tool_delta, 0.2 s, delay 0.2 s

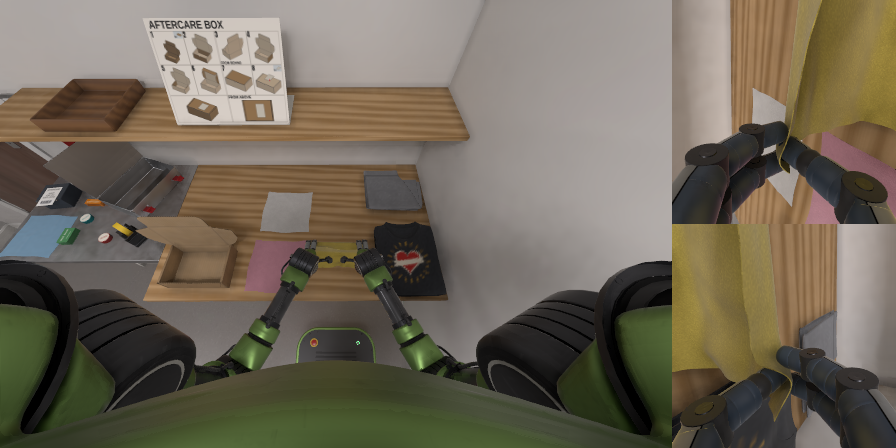R 101 843 383, 0 57 82, 0 -82 57, 0, tips 0 -5 146, 12 3 147, -12 6 148. L -97 843 383, 0 57 82, 0 82 -57, 0, tips 0 4 146, 12 -6 148, -12 -2 147. Base. Head 0 60. Camera 1007, 0 87 50, 100 0 0

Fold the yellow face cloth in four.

R500496559500500500500t500527484i500480489m500480490 L499504559500500500500t500474483i500522488m500519489 B500500500 E499500
